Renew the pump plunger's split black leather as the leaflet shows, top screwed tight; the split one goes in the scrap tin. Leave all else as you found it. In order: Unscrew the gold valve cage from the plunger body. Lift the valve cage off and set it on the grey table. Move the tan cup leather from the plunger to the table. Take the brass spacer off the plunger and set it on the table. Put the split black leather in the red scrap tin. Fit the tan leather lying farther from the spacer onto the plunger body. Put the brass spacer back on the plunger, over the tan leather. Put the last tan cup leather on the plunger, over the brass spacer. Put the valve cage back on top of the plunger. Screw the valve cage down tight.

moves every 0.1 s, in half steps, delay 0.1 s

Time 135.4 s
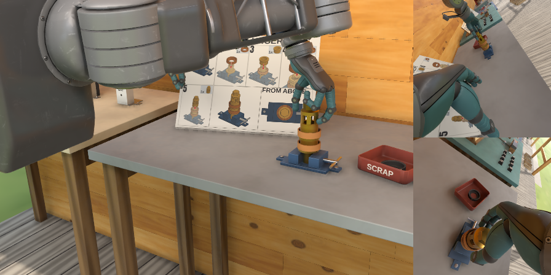C520 R556588524479597515580526446056t515511624i524582625m506582625r490540566e540519442 L463579576500600500405500530096t515512623i521394624m504394625r487393622e366551542

R498500501502386499500
R498500501502384499500e526492451
R498500501500384500500
R498498501500388500500
R500500500502390499500e516506463
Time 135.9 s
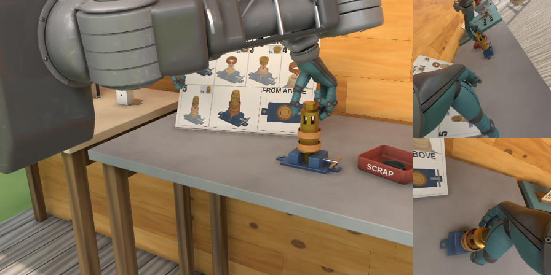C520 R556588523476597491590526534056t515511624i524582625m506582625r490540566e547516429 L463579576500600500405500530096t515512623i521394624m504394625r487393622e366551542

R498500501502394499500
R499498498499398498500
R499500498499400498500
R499502498500400500500
R500502497500398500500e496520511
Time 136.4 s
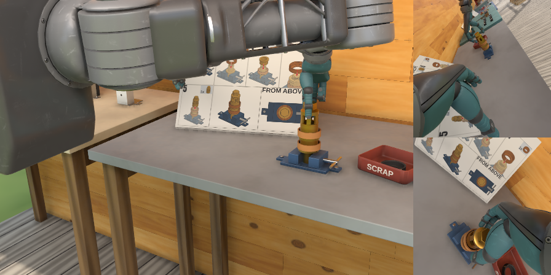C520 R556588523496597474515526595056t515511624i524582625m506582625r490540566e550520422 L463579576500600500405500530096t515512623i521394624m504394625r487393622e366551542

R499500498502398499500
R500498500502398499500
R499502498499396498500
R499502498499392498500e473512558
R500502497500388497500
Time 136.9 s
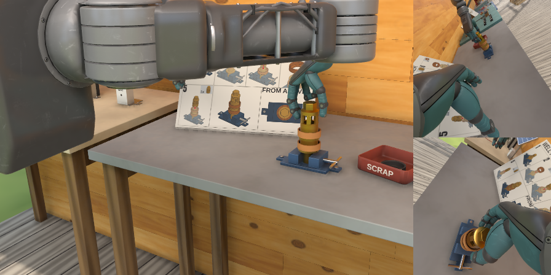C520 R556588522518597482431526568056t515511624i524582625m506582625r490540566e547526429 L463579576500600500405500530096t515512623i521394624m504394625r487393622e366551542

R500500497502386499500
R500502497499384498500
R500500497499384498500e452494567
R502500499500384497500
R504498499500386497500t500503500i500496500m500496500
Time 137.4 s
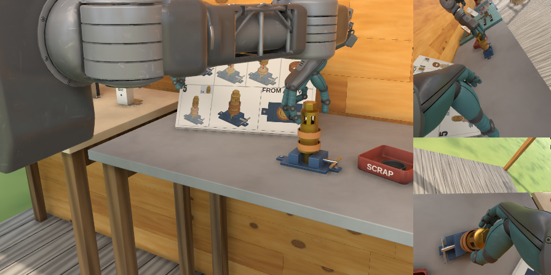C520 R557588523524597507407526474056t515511624i524582625m506582625r490540566e537528446 L463579576500600500405500530096t515512623i521394624m504394625r487393622e366551542

R502502499499400498500t500512500i500488500m500488500
R500500500499418498500t500503500i500499500m500499500
R503500500499450498500t501515497i499494499m500494498r500500499
Rt502528492i498488497m500488495r500500497
R500500500500520500500t504543483i498477494m499478492e502496499
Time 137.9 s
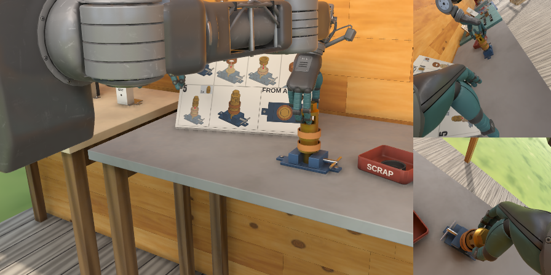C520 R557588523514597521446526420041t515520624i524576625m506576625r490540566e531526453 L463579576500600500405500530096t515512623i521394624m504394625r487393622e366551542

R497500500500552500500t504539484m499481494r500500497
R498500501502582499500t505541483i498477494m499480493r500500497
R498500501502602499500m499480493
R498500501500612500500t504538485i498479495m499481494r500501497e539502453
R500500503500616500500t503535487i498481496m499483495
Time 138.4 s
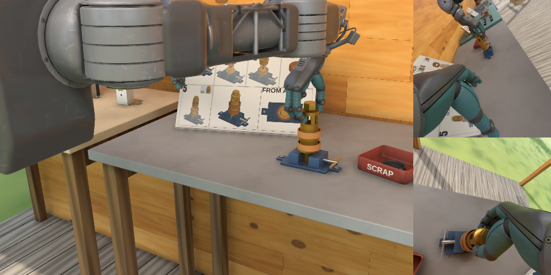C520 R557588523524597508409526468035t515523624i524573625m506572624r490540560e534527450 L463579576500600500405500530096t515512623i521394624m504394625r487393622e366551542

R503500503502616499500t503530490i498484497m499486496r500501497
R503500503502616499500t502525492i499486497m499488496e547496428
R503500503502614499500t501521494i499488497m500490497r500501498
R504500502502612499500t501518496i499489498m500492498
R504500502502608499500t501517496r500501499e527480440
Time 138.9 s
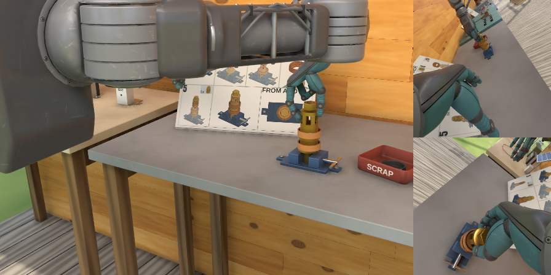C520 R556588523519597483427526563036t515523624i524574625m507573625r490542557e545527434 L463579576500600500405500530096t515512623i521394624m504394625r487393622e366551542

R504498502500604500500t501520495m499491498
R504498502500600500500t502523493i499487497m499489497
R503500500500600500500t502526492i499485497m499487496e508472475
R504500499500600500500t502527491i499484496
R504498499498600501500t503529490i498483496m499486495
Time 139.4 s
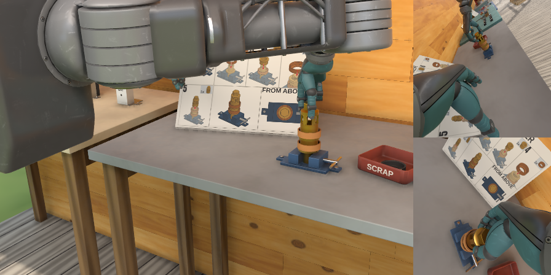C520 R556589523498597475508525596035t515523624i524574625m506573625r490543556e550522423 L463579576500600500405500530096t515512623i521394624m504394625r487393622e366551542

R503498500498602501500t503528491
R502500499498606501500e491478521
R502500499498608501500t502526492i499484497m500487496
R502500499498612501500t501525492i499485497
R500500497498614501500t501524493m500488496e478490548
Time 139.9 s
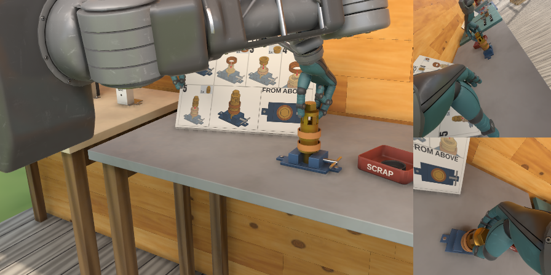C520 R556589523478597488584525549035t516523624i524574625m506573625r490543556e549516426 L463579576500600500405500530096t515512623i521394624m504394625r487393622e366551542

R500500497500616503500t501523493i498486497
R500500497500616503500t501522494i498487497m499489497
R497500497500616503500e470508554
R497500497500616503500t501522494
R497502497500614503500
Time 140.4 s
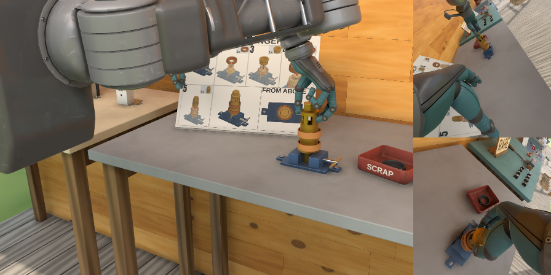C520 R556588523479597514583525450036t515523624i524574625m507573625r490543556e542517438 L463579576500600500405500530096t515512623i521394624m504394625r487393622e366551542

R497502497500614503500t501520495i499488498m500491497
R496502498500602503500t500509498i500495499m500496499e473520536
R496502498501582502500t500500499i500501500m500501500
R497502500501552502500t500498500i500503500m500503500
R497500500501522502500t500496500i499504500m500505500
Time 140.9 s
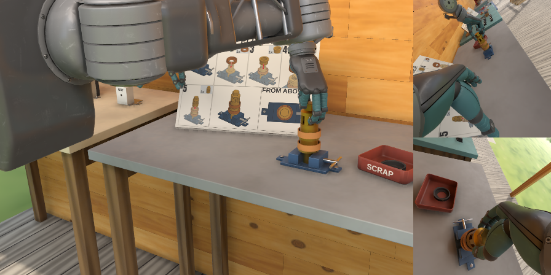C520 R557589523497597525513525404039t515521624i524575625m507574625r490543556e535522449 L463579576500600500405500530096t515512623i521394624m504394625r487393622e366550542

R498500501t500490500i499509500m499510500r500499503
Ri500507500m499510500r500499505
Rt500495500i500502500m500503500r500499505
R502500499500498500500r500499505
R502500499500476500500r500499505
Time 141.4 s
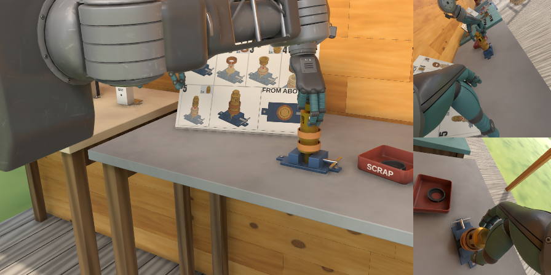C520 R557589523497597526509526404057t515511624i523583625m506584625r490542561e534523450 L463579576500600500405500530096t515512623i521394624m504394625r487393622e366550542

R501500502502448499500r500499504
R503500503502420499500e520480475
R503498503502400499500
R501498502499388498500
R500500500499386498500e531482453
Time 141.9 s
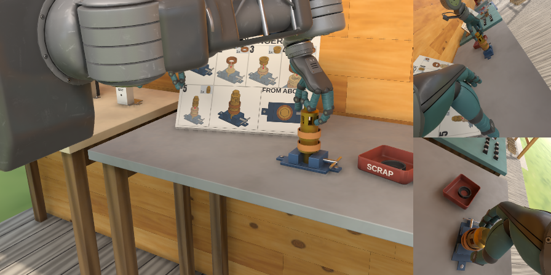C520 R556589524485596522557527422055t515512624i523582625m507582625r490540566e538519445 L463579576500600500405500530096t515512623i521394624m504394625r487393622e366550542

R500500503500386500500
R500498503502386499500e529488448
R498498501502386499500
R498500501500386500500e524498451
R498500501500386500500
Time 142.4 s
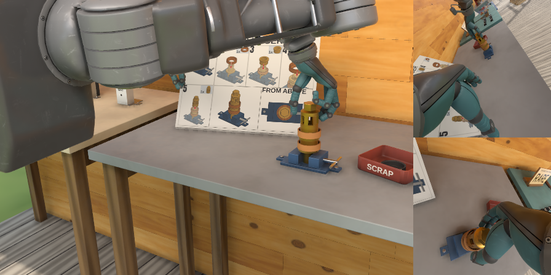C520 R556589523475597494594526522055t515512624i523582625m507582625r490540566e546516431 L463579576500600500405500530096t515512623i521394624m504394625r487393622e366550542

R498498501502386499500e516504463
R497500500502390499500
R499500498500396497500
R500500500499400498500
R499502498500400500500
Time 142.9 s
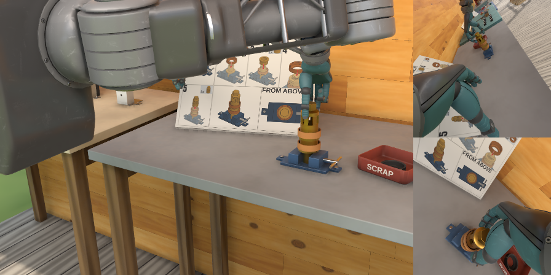C520 R556589523492597476532526591055t515512624i523582625m507582625r490540566e550519423 L463579576500600500405500530096t515512623i521394624m504394625r487393622e366551542

R499500498500400500500e496520511
R500500497499400498500
R499500498500400497500
R499502498500396500500
R500502497500392500500e474512556
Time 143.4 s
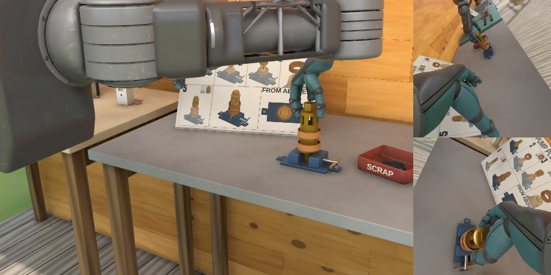C520 R556589522514597478447526581055t515512624i523582625m507582625r490540566e548525427 L463579576500600500405500530096t515512623i521394624m504394625r487393622e366551542

R500502497502390499500
R500500497500386497500
R500502497499384498500
R500500500499384498500
R502500499500386497500e457492558
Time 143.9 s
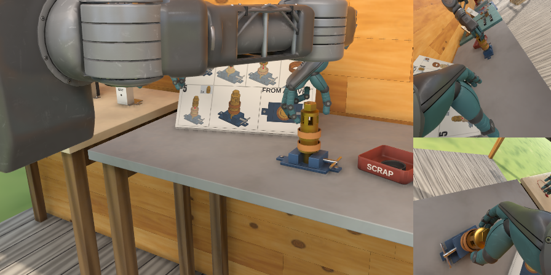C520 R557589523525597501403525496055t515512624i523582625m507582625r490540566e540528442 L463579576500600500405500530096t515512623i521394624m504394625r487393622e366551542

R503500497500386497500t500504500i500497500m500497500
R504498499500400497500t500512500i500488500m500488500
R500500500499420498500
R501500502499452498500t500509499i500496499m499497499
Rt501520495i499491498m499494497r500500497
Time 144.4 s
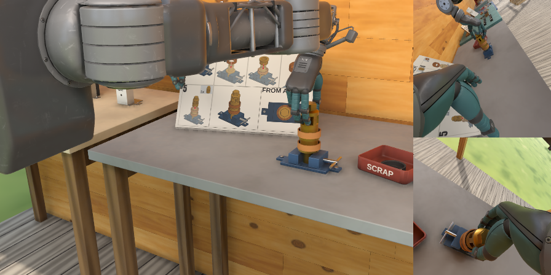C520 R556589523515597521441526423039t515520624i524574626m507573625r490540566e532527452 L463579576500600500405500530096t515512623i521394624m504394625r487393622e366551542

R501500502502520499500t503535488i498483496m499486495
R500500500500550500500t504539484i498479494m500483494r500500497e505498493
R499500498500580500500t505541483i497475493m500484495r500500497
R497500500500602500500i497475493m500483495
R496500501501612502500t503537485i498485496m500483495r500500497
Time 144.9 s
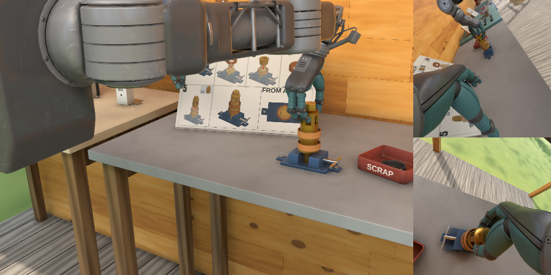C520 R557589523521597515422526444030t516525623i524568624m505571623r490540562e532527452 L463579576500600500405500530096t515512623i521394624m504394625r487393622e366551542

R497500503501614502500t502531488i498489497m500487496r500501497e546500440
R497500503500616500500t501523493i498493499m501491498
R500500503500616500500t500515496i498496499m501494499r500501497
R500500503501614502500t500510498i499498500m501497500r500501498e540492434
R500500503500614500500t499506499i499499500m501498500
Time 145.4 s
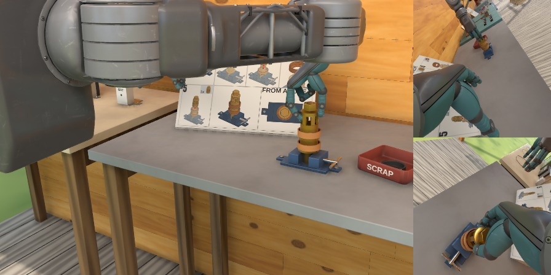C520 R557589522522597487417526549031t515525624i524570625m506571624r490542557e543528437 L463579576500600500405500530096t515512623i521394624m504394625r487393622e366551542

R501498504500610500500t499505499i499500500m501499500r500501499
R501500504501604502500t500506499i498499500m501498500e519476457
R503500503501600502500t500508498i498498499m501496499
R503498503501600502500t500513497i498496499m501494499
R503498503500600500500t500512497
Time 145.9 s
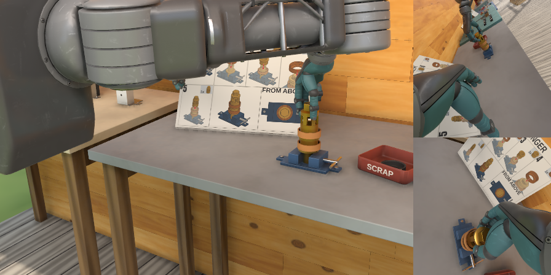C520 R556589522504597474484526595032t515524624i525570625m506572625r490543556e550522424 L463579576500600500405500530096t515512623i521394624m504394625r487393622e366551542

R503498503500600500500t501517496i498493499m501492498
R504500502501602502500e495474512
R504500502500606503500t501518495i498492498m501490497
R504500502500610503500t501516496m501492498
R504500499500614503500t500514497i498494499m501493499
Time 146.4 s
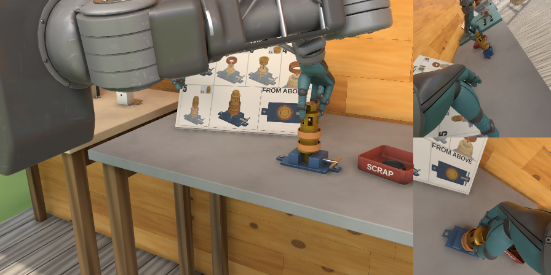C520 R556589523480597483573526563031t515525624i525569625m506571624r490543556e549516424 L463579576500600500405500530096t515512623i521394624m504394625r487393622e366551542

R504500499500616500500t500513497i498495499m501494499e479496547
R503500497498616501500t500512497i498496499m501495499
R503500497500616503500t500510498i498497499m501496499e472500553
R502500496501614502500t500509498
R502500496500614500500i498498500m501497500
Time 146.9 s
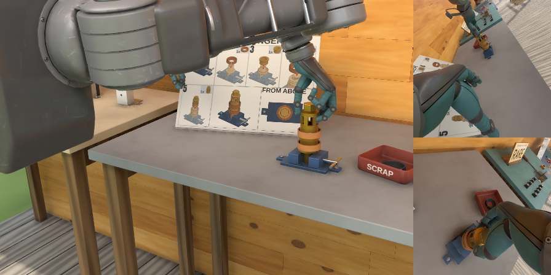C520 R556589524476597509591526467031t515524624i525569625m506571625r490543556e544516436 L463579576500600500405500530096t515512623i521394624m504394625r487393622e366551542

R499502496498614501500
R499502496498612501500t500507499e467518544
R499502496500596500500t500503500i499499500m500499500
R499502496500576500500t500499500i500501500m500501500
R497502497501546502500t500497500i500503500m500503500
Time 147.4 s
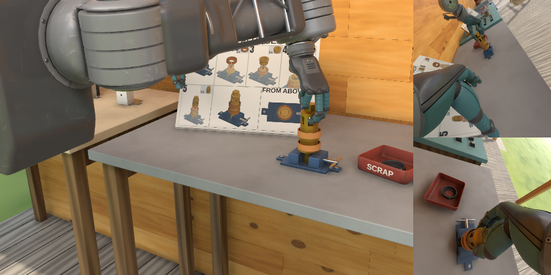C520 R557589524494597525525526407033t515522625i525569625m506571625r490543556e536521448 L463579576500600500405500530096t515512623i521394624m504394625r487393622e366551542

Rt500496500i500506500m500506500
Rt500489500i500513500m501513500r500498504
Rt500491500i499515500m501514500r500499505
Rt500495500i498514500m501512500r500500506
Ri498503500m500500501r500499506
